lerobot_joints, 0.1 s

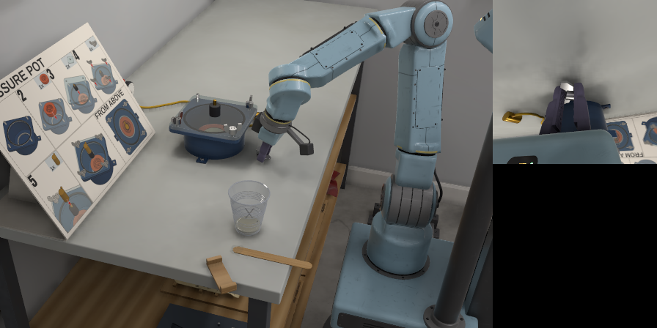R joints 85 18 116 124 -50 65 38, 398 78 20, 26 -4 -96, 13 99 0, 15. Torso joints 256. Camera 132 1173 732, 22 -81 -55, -96 -29 3
{"j1.pos": 84.6, "j2.pos": 18.2, "j3.pos": 116.3, "j4.pos": 124.2, "j5.pos": -49.7, "j6.pos": 65.1, "j7.pos": 37.6, "grip.pos": 21, "t1.pos": 255.5}

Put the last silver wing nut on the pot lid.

{"j1.pos": 88.5, "j2.pos": 13.9, "j3.pos": 117.6, "j4.pos": 123.0, "j5.pos": -48.0, "j6.pos": 67.3, "j7.pos": 49.5, "grip.pos": 0, "t1.pos": 255.6}
